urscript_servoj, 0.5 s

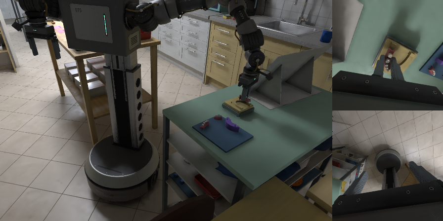R joints 116 13 -85 124 -84 27 -156, 380 -71 279, 0 0 -100, 0 -100 0, 110. L joints 39 119 -98 91 -35 21 137, 52 768 65, 0 0 -100, 91 -40 0, 17. Torso joints 762. Camera 1131 733 633, -79 -27 -54, -34 94 2
servoj([2.0277, 0.2203, -1.4865, 2.1644, -1.4601, 0.4700, -2.7222]) # right
rq_move(0) # right
servoj([0.6857, 2.0684, -1.7167, 1.5814, -0.6058, 0.3720, 2.3984]) # left
rq_move(216) # left
set_torso([0.762])

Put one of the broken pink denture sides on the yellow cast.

servoj([0.7043, 2.0400, -1.7546, 1.5667, -0.5819, 0.3567, 2.4038]) # left
rq_move(229) # left
